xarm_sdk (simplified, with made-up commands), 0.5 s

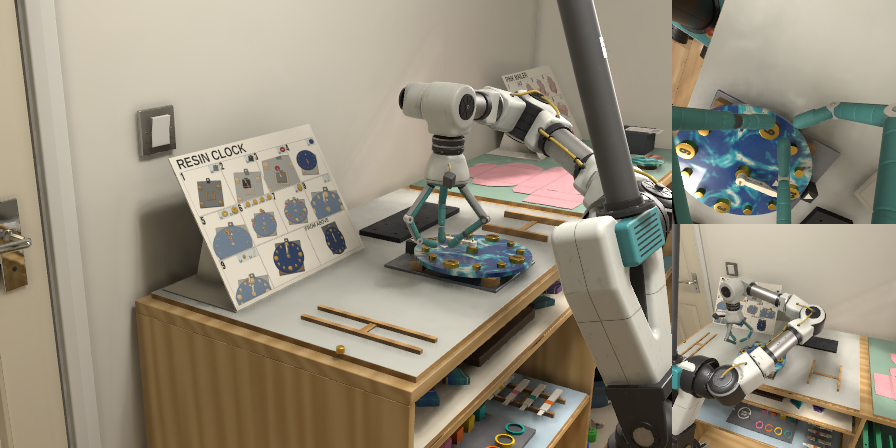R 435 -29 906, 1 2 -100, 100 7 1, 23, tips 0 -18 167, 15 9 167, -16 9 167. Base. Camera -286 1205 1418, 59 -75 -30, -78 -62 0
arm.set_servo_cartesian([435.4, -28.8, 906.5, 179.4, -0.8, 93.9])
arm.set_gripper_position(112)
arm.move_thumb(0.0, -17.8, 167.4)
arm.move_index(15.3, 8.8, 167.4)
arm.move_middle(-16.0, 9.1, 167.4)
base.move(0.0, 0.0, 0.0)

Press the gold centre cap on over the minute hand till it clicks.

arm.set_servo_cartesian([428.7, 117.7, 891.9, 178.4, -2.7, 94.0])
arm.set_gripper_position(111)
arm.move_thumb(0.0, -17.2, 166.7)
arm.move_index(14.7, 8.5, 167.3)
arm.move_middle(-15.8, 9.1, 167.4)
base.move(0.0, -0.1, 0.0)
